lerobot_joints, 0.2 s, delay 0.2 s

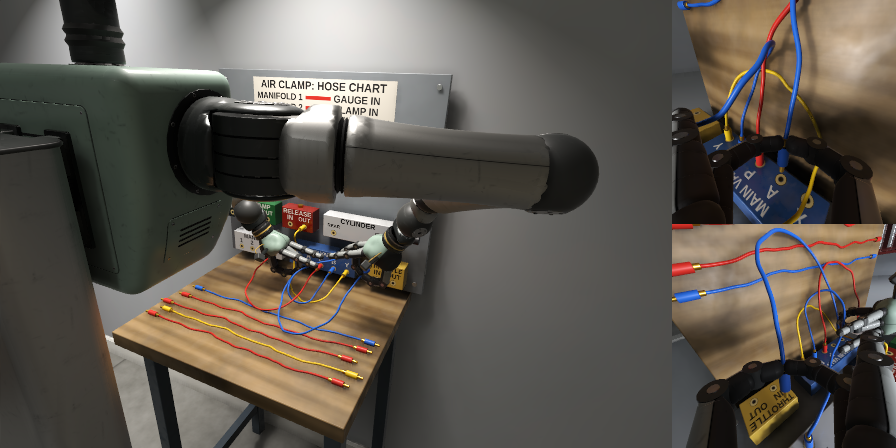R joints 87 71 -111 114 -39 8 48, 483 -232 138, 18 54 -82, 8 83 56, 0, tips 0 -9 129, 23 89 140, 0 7 131, -23 78 145. L joints 74 32 -107 94 -31 -4 57, 546 -2 56, 17 -56 -81, 0 82 -57, 1, tips 0 11 129, 23 -99 133, 0 -8 131, -23 -98 133. Torso joints 865. Base. Camera -295 -495 604, 85 37 -37, 41 -91 3
{"right_j1.pos": 87.3, "right_j2.pos": 71.2, "right_j3.pos": -110.6, "right_j4.pos": 114.3, "right_j5.pos": -39.1, "right_j6.pos": 7.7, "right_j7.pos": 48.4, "right_grip.pos": 0, "right_thumb_x.pos": 0.0, "right_thumb_y.pos": -9.5, "right_thumb_z.pos": 128.5, "right_index_x.pos": 23.0, "right_index_y.pos": 89.0, "right_index_z.pos": 140.1, "right_middle_x.pos": 0.0, "right_middle_y.pos": 7.0, "right_middle_z.pos": 130.8, "right_ring_x.pos": -23.0, "right_ring_y.pos": 77.8, "right_ring_z.pos": 144.8, "left_j1.pos": 74.5, "left_j2.pos": 32.4, "left_j3.pos": -106.6, "left_j4.pos": 93.6, "left_j5.pos": -31.0, "left_j6.pos": -4.3, "left_j7.pos": 57.1, "left_grip.pos": 1, "left_thumb_x.pos": 0.0, "left_thumb_y.pos": 11.0, "left_thumb_z.pos": 129.2, "left_index_x.pos": 23.0, "left_index_y.pos": -98.6, "left_index_z.pos": 132.8, "left_middle_x.pos": 0.0, "left_middle_y.pos": -7.5, "left_middle_z.pos": 131.1, "left_ring_x.pos": -23.0, "left_ring_y.pos": -97.9, "left_ring_z.pos": 133.4, "t1.pos": 864.6, "forward.pos": 0.0, "left.pos": 0.0, "turn_left.pos": 0.0}

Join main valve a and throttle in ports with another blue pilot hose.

{"right_j1.pos": 86.5, "right_j2.pos": 69.4, "right_j3.pos": -111.0, "right_j4.pos": 110.3, "right_j5.pos": -37.1, "right_j6.pos": 11.0, "right_j7.pos": 42.5, "right_grip.pos": 0, "right_thumb_x.pos": 0.0, "right_thumb_y.pos": 11.1, "right_thumb_z.pos": 112.1, "right_index_x.pos": 23.0, "right_index_y.pos": 89.2, "right_index_z.pos": 140.1, "right_middle_x.pos": 0.0, "right_middle_y.pos": -24.1, "right_middle_z.pos": 102.8, "right_ring_x.pos": -23.0, "right_ring_y.pos": 78.1, "right_ring_z.pos": 144.7, "left_j1.pos": 73.2, "left_j2.pos": 28.8, "left_j3.pos": -106.5, "left_j4.pos": 87.1, "left_j5.pos": -30.2, "left_j6.pos": -2.2, "left_j7.pos": 55.7, "left_grip.pos": 0, "left_thumb_x.pos": 0.0, "left_thumb_y.pos": 7.0, "left_thumb_z.pos": 127.2, "left_index_x.pos": 23.0, "left_index_y.pos": -98.3, "left_index_z.pos": 132.7, "left_middle_x.pos": 0.0, "left_middle_y.pos": -2.3, "left_middle_z.pos": 128.2, "left_ring_x.pos": -23.0, "left_ring_y.pos": -98.6, "left_ring_z.pos": 132.6, "t1.pos": 865.5, "forward.pos": 0.1, "left.pos": 0.0, "turn_left.pos": 0.0}
